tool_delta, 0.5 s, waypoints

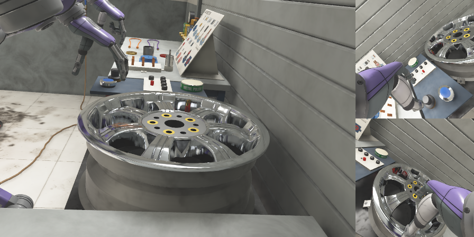R -178 212 791, 0 100 0, 100 0 9, 96, tips 15 -12 123, 21 106 124, 4 106 125, -13 107 122. L -215 184 1147, -1 100 4, -100 -1 2, 32, tips 15 -15 125, 15 -79 126, 7 -44 74, -10 -40 66. Base. Camera 1197, 4 37 93, 99 -10 0

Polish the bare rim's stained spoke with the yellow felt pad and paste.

R499499500500500500500 L500492508500497506501t500500500i500500500m500500501r500500500
